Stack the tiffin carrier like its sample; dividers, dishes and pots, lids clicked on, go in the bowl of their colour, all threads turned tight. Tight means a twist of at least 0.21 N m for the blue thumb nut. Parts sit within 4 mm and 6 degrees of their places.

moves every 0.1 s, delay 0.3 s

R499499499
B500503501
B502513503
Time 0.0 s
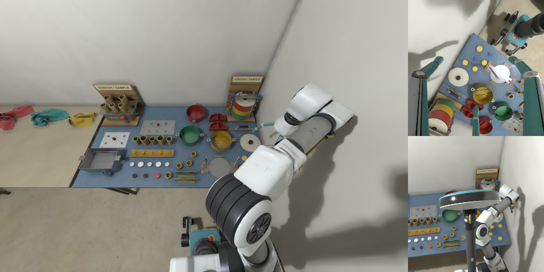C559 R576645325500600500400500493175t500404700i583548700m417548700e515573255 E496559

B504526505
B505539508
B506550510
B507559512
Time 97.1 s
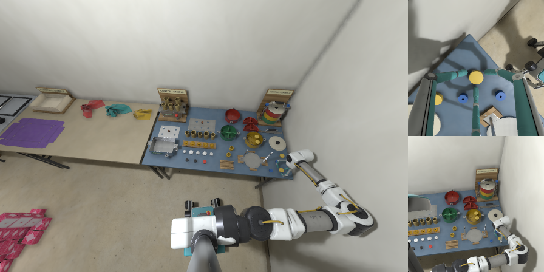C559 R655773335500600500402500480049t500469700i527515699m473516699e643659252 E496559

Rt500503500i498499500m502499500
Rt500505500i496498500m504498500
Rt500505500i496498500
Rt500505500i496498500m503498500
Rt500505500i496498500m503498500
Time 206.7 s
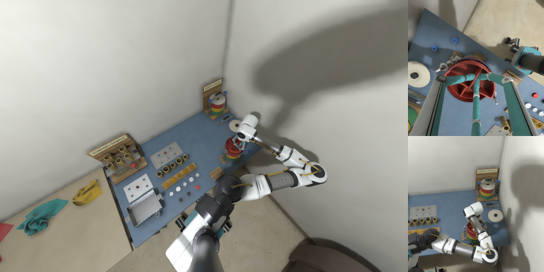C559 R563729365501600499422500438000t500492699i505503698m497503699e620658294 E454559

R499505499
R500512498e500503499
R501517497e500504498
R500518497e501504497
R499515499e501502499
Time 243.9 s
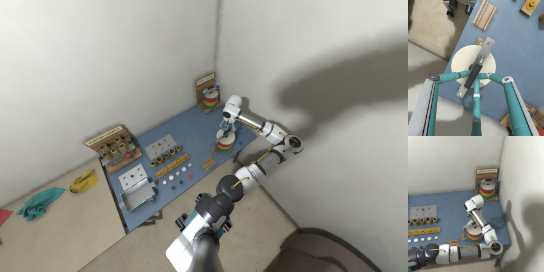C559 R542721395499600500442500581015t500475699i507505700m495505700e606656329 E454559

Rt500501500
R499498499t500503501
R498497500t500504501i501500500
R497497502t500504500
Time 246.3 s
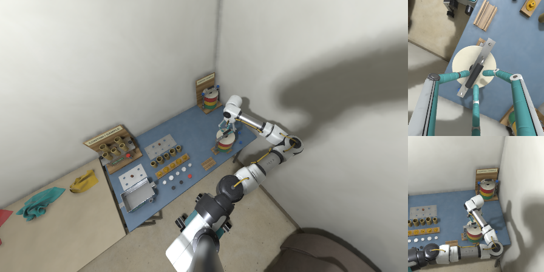C559 R542719395499600500442500581038t500475700i522513700m478513700e606657329 E454559

hold
R500494498
hold
R500498499
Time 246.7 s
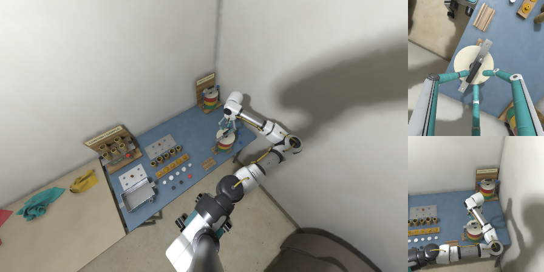C559 R542712395499600500442499581038t500474700i522513700m478513700e606656330 E454559

hold
hold
hold
hold
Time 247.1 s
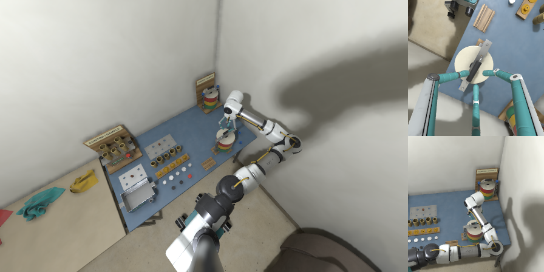C559 R542712395499600500442500581038t500474700i522513700m478513700e606656330 E454559

hold
R500497489t500498500i502501500m498501500
R501494477
R503490460t500499500e514506478
R504486447
R506485439
R509485437499499500500e523478451
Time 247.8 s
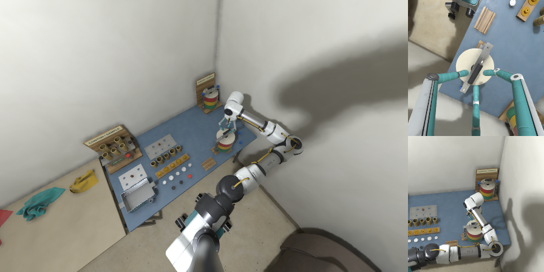C559 R542710389499600500442499581042t500472700i524514700m476514700e608657326 E454559

R523486446499497500500e524462440
R539488458499493499500e521459435
R553492477499490499500
R561495492500489500500
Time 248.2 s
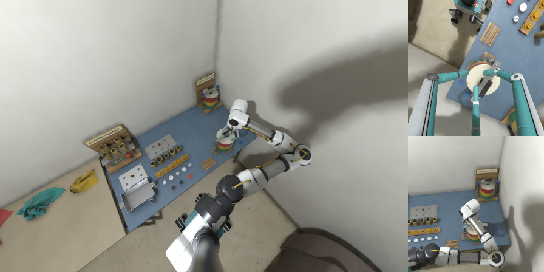C559 R545706369499600500441499581042t500472700i524514700m476514700e615653311 E454559

R565499502500488500500
R565502506500488499500e506505465
R558512511500489499500e503509480
R548525517500491498500
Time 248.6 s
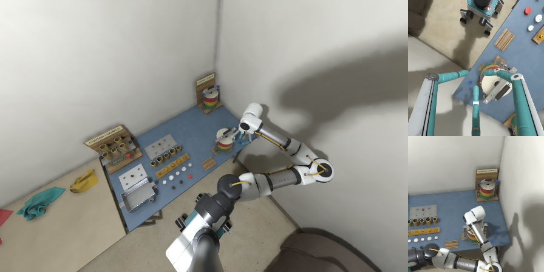C559 R565704364499600500432499573042t500472700i524514700m476514700e621647292 E454559

R529540524500494499500
R513550529
R501556531e496509529
R497558532e495511533
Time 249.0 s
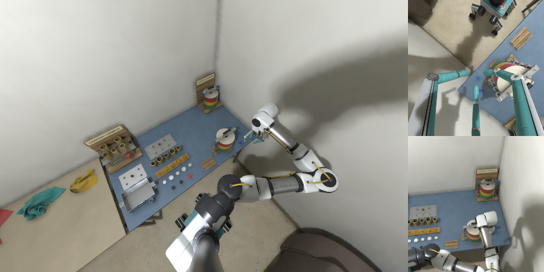C559 R583712370499600499424500565042t500472700i524514700m476514700e621650287 E454559

R496558532e494511534
R496557531e492509536
R496557531e491509536
R496557531e489509538
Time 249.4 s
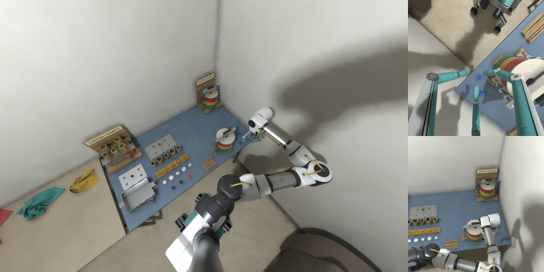C559 R583731381499600499423500564042t500472700i524514700m476514700e620653296 E454559

R496555530e487509540
R497551528e486508539
R497541522e487508533
R498529515
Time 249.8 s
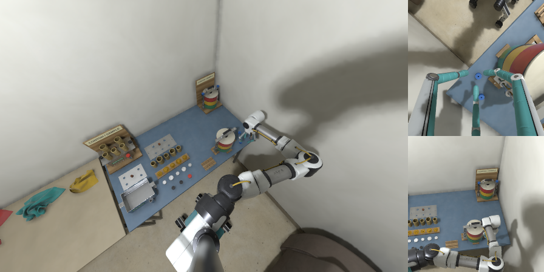C559 R582751391500600499423500564042t500472700i524514700m476514700e616655308 E454559

R498515508
R499505503
hold
hold
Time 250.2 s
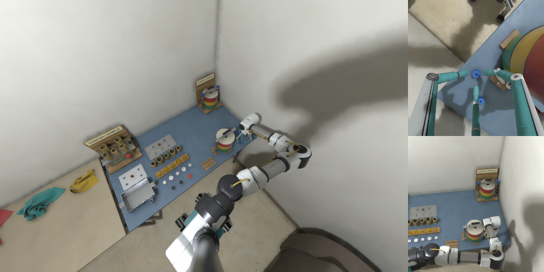C559 R581764398500600499423500564042t500472700i524514700m476514700e612658317 E454559

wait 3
R499505499e498507504
R499512499500499499500
R499519499
R499521499
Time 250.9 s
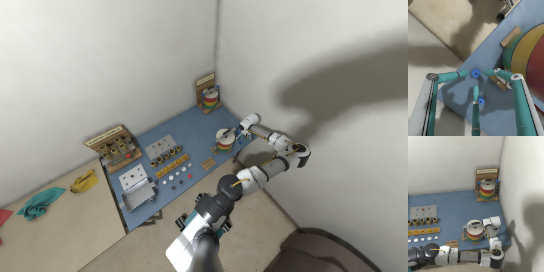C559 R581765398500600500423500564042t500472700i524514700m476514700e612658317 E454559

R499519498
R499516499
hold
hold
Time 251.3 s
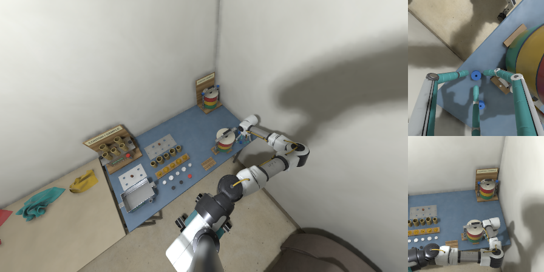C559 R582770398501600500423501563042t500472700i524514700m476514700e611658319 E454559

R499500499
hold
hold
Rt500504500i498498500m503499500
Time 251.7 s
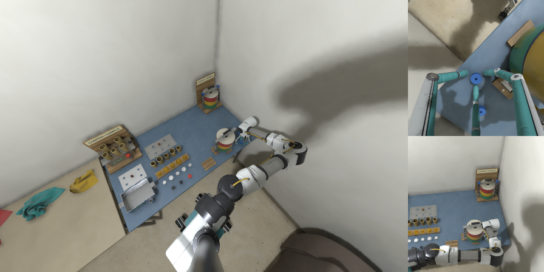C559 R582773398501600500423501563042t500472700i524514699m476513700e611658321 E454559

Rt500506500i493496500m505498500
Rt500506500i496497500
Rt500506500i496498500m504497500
Ri496498500m504497500
Rt500503499i497498499m503498499
Rt500508497i491495497m509495497
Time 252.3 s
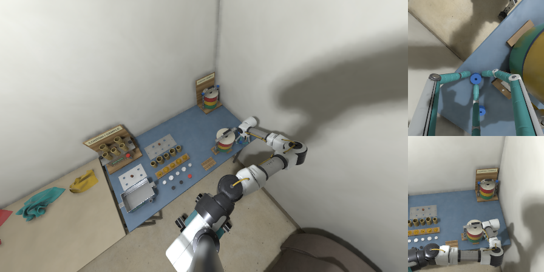C559 R582773398501600500423501563031t500479700i519511699m481512699e611658320 E454559

R499497499t500513496i485491495m515491495
R499489499t500513496i483490494m517490494
R499478499e503501494
R499462499e505500488
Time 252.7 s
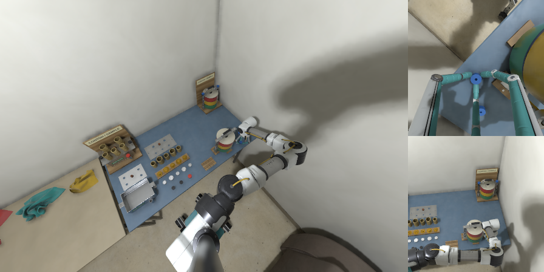C559 R582774398501600500423501563023t500483699i516509699m484509699e611658320 E454559

R500449498
R500439498m515490494
R500434498500500500500e505497488
R499431499e504498490
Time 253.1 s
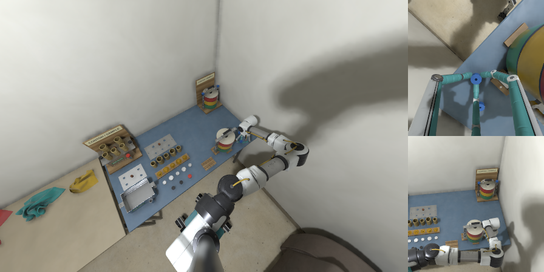C559 R582766398501600500423500563022t500484699i515509699m485509699e613658316 E454559

R500430499e502498495
R499429499e500496500
R497431500e498496505
R485438504499504500500e494496514
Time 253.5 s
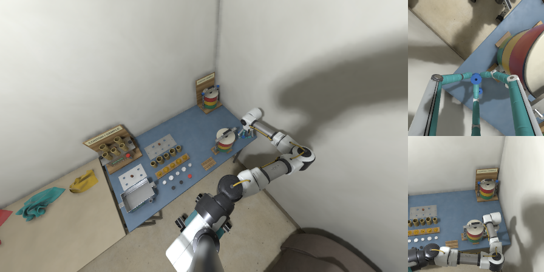C559 R582743398500600500423500563022t500484699i515509699m485509699e615656311 E454559

R471448510499507500500e489496525
R456466515499511499500e484498535
R448482518499513499500e479499542
R453494516500512499500
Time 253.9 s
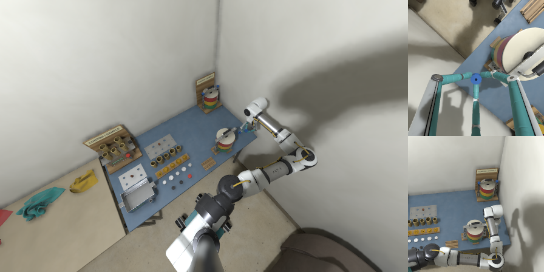C559 R579720399500600500424500565022t500484699i515509699m485509699e614655314 E454559

R464499512500509500500
R480499506
hold
hold
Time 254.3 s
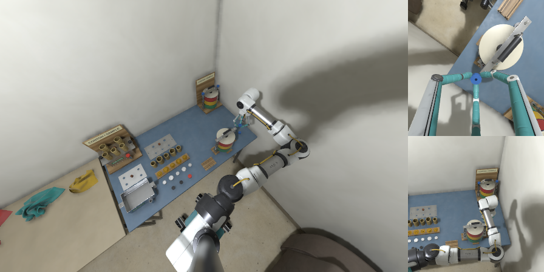C559 R564714404501600499434501575022t500484699i515509699m485509699e608654325 E454559

Ri485489494
hold
hold
hold
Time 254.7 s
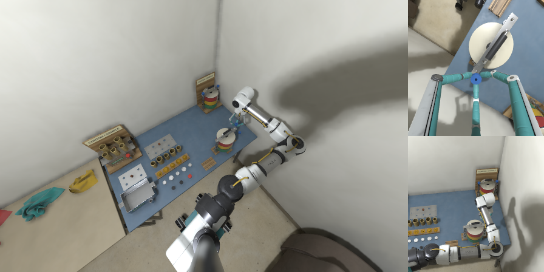C559 R561714405501600499436501577022t500484699i515509699m485509699e607654327 E454559

R499499499
hold
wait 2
R500505498500501500500
R500513498
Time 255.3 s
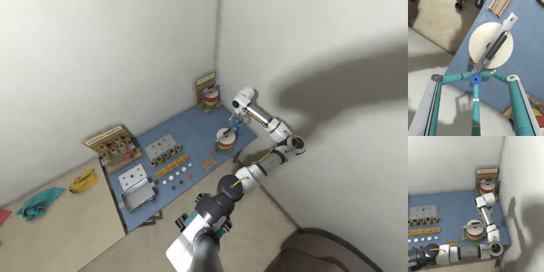C559 R560714406501600499436501577022t500484699i515509699m485509699e607654327 E454559

R501520497
R501521498
R500518498
R499514498
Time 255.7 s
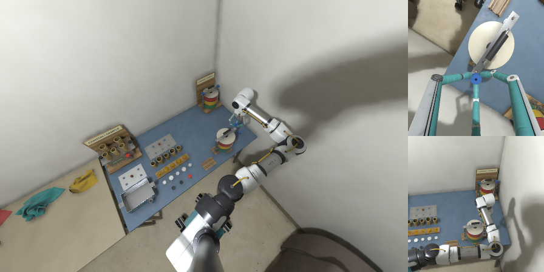C559 R561718405501600499436501577022t500484699i515509699m485509699e608654327 E454559

R499510498
R500507498
R500503499
hold
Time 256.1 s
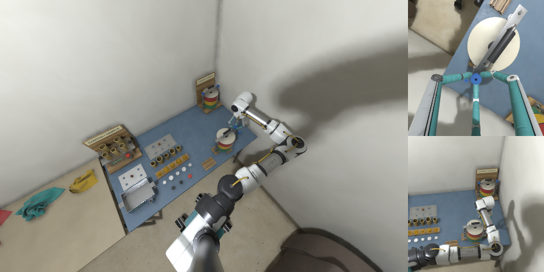C559 R561724405501600499436501577022t500484699i515509699m485509699e608653326 E454559

hold
R500498499
R500495499
R499494498
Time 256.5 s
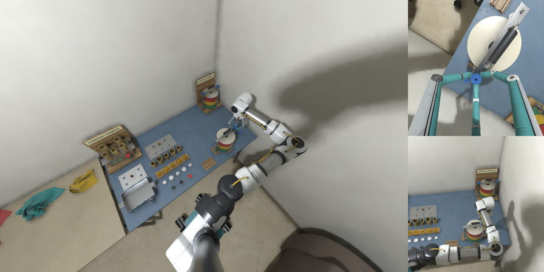C559 R561725406501600500436501577021t500483699i515509699m485509698e608653326 E454559

R499496497m514489495
R499499497
R499502498
R499503499
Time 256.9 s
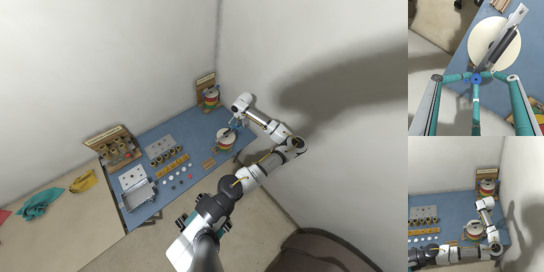C559 R561724405501600499436501577021t500483699i515509699m485509699e608653326 E454559

R499503499
hold
hold
R500498499
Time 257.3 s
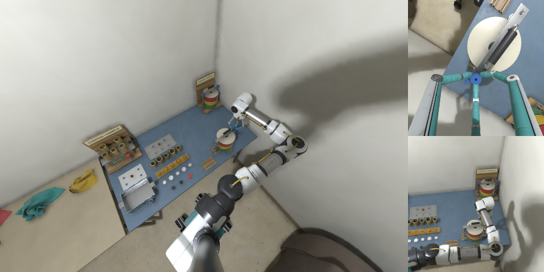C559 R561724405501600499436501577021t500483699i515508699m485508699e608653326 E454559

R500495499
R500495500
R500496501
R500499501
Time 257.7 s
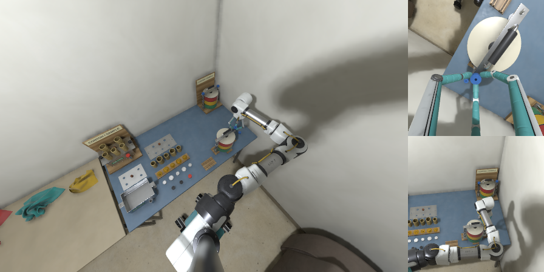C559 R561724405501600499436501577022t500483699i515509699m485508699e608653326 E454559

R500501500e499503502
R500503499e499504502
R499503499
hold
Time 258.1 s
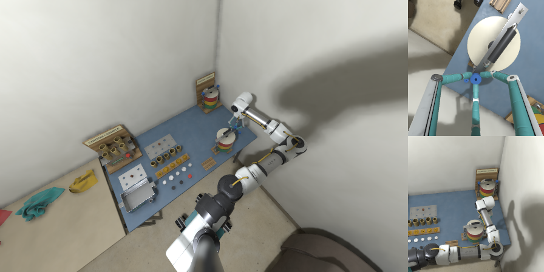C559 R561724406501600499436501577022t500483699i515509699m485508699e608653326 E454559

hold
R500500499
hold
hold
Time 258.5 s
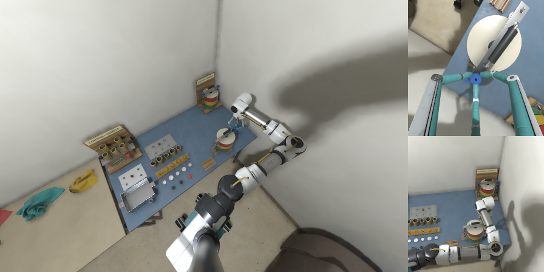C559 R561725406501600499436501577022t500483699i515509699m485508699e608654327 E454559

R500500499
R500501499500502500500
R500502499500508500500
R500502499500515500500
R500501499500521500500
R500501498500523500500
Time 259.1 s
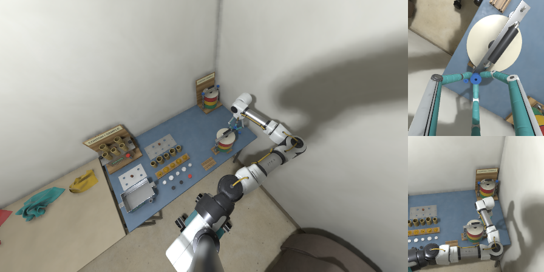C559 R561726406501600499437501578021t500483699i515509699m485508699e608654327 E454559

R500501498500524500500
R500501499500524500500
R500500499500524500500
R500500499500523500500e499503502
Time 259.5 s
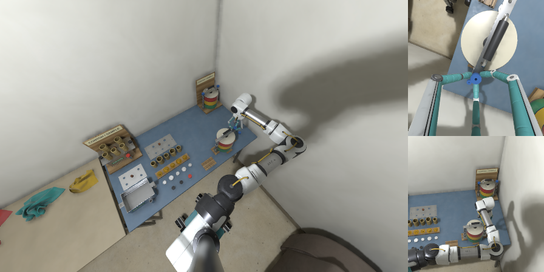C559 R561726406500600499457501590021t500483699i516508699m485509699e608654327 E454559

R499500499500523500500
R499501499500524500500
R499501499500524500500
R499500499500524500500i484491494m513488494
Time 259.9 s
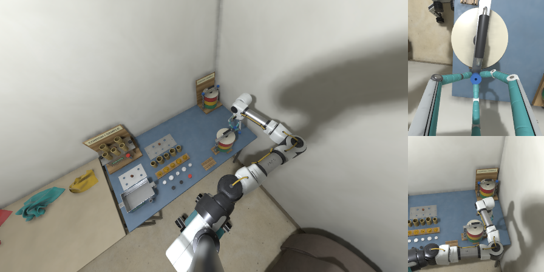C559 R561726406500600499483501599021t500483699i516508699m485509699e608654327 E454559

R499500499500523500500
R499500499500524500500
R499500499500524500500
R499500499500523500500e499504502
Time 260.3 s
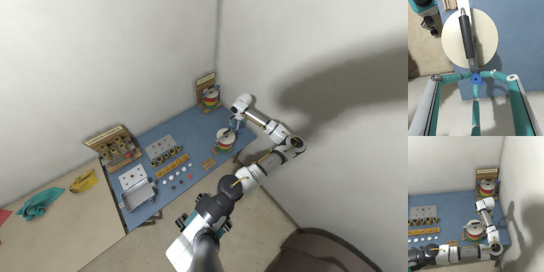C559 R561727406500600499511501599021t500483699i515508698m485508699e608654327 E454559

R499500499500516500500
hold
hold
hold
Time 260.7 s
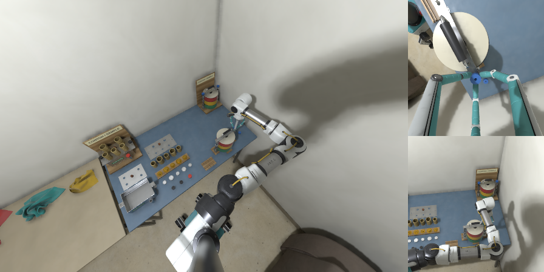C559 R561727406500600499538501593021t500483699i515508698m485508699e608655327 E454559

Rt500510497i489493496m511492496
Rt500503499i496498499m504497499
R499499499t500499500i501500500m499500500
Rt500499500i501501500m499501500
Rt500499500i501501500m499501500
R499498498t500498500i502501500m498501500
R500493498t500494500i505503500m495503500
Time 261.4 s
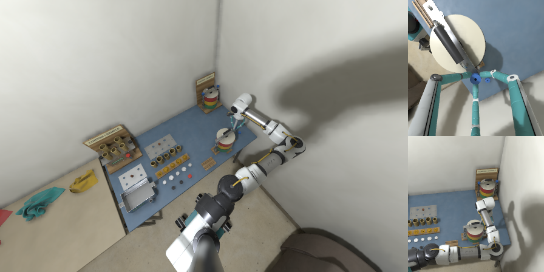C559 R561727406500600499542501591025t500480699i516509699m483509699e608655327 E454559

R501488498t500494500i505503500
R501485499501500500500m497503500
R501486499
Ri501501500
Ri501501501
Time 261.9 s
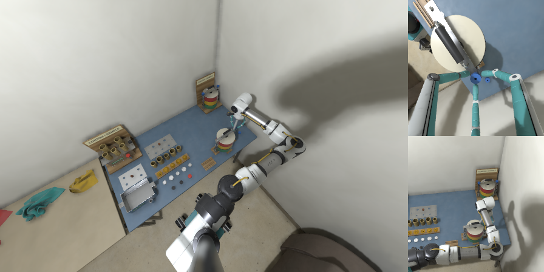C559 R561725406500600499542501591037t500474699i521512699m478512699e608655326 E454559

R499498498
hold
hold
hold
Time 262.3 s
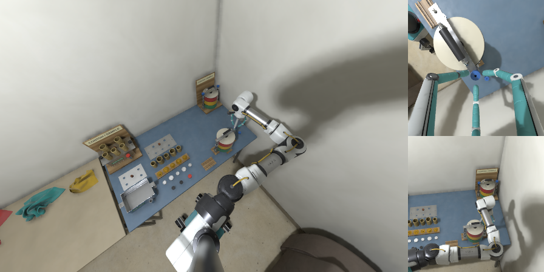C559 R561722406500600500542500591039t500474699i523513700m478513699e608655326 E454559

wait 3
R499499498500477500500t500505501i495497500m504498501
R499499498500454500500t500510501i490494500m509495501
R499499498500436500500t500512500i489494500m510494500e500501500
R499498498500431500500t500505498i494497498m506496498
R500498499500430500500t500513496i484491494m516491494
